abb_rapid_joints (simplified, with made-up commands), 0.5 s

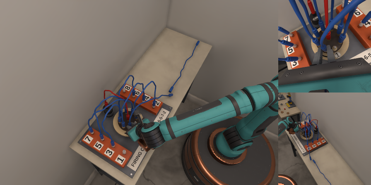R joints -24 2 110 -43 57 -96, 714 153 103, 50 -40 -77, -62 -78 0, 16. Camera 625 523 1014, 8 -53 -84, -98 -17 2
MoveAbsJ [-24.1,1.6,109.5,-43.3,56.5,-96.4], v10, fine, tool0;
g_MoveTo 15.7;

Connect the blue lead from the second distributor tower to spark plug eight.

MoveAbsJ [-25.3,0.7,109.2,-42.9,58.3,-96.5], v20, fine, tool0;
g_MoveTo 30.7;
